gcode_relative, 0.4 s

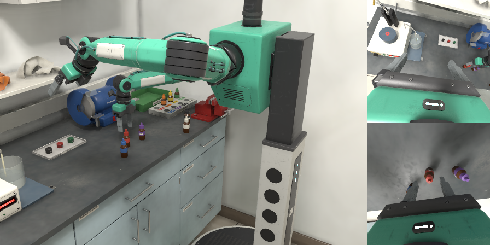R 585 142 102, 0 0 -100, 0 -100 0, 57. L 473 556 427, 71 -1 -71, 0 -100 1, 110. Base. Camera -518 1399 832, 49 -78 -39, -85 -53 1

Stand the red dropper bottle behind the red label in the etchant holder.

T1 G91 G1 X-0.2 Y0.2 Z-42.2 A-0.1 B0.2 C0.0 S54.0
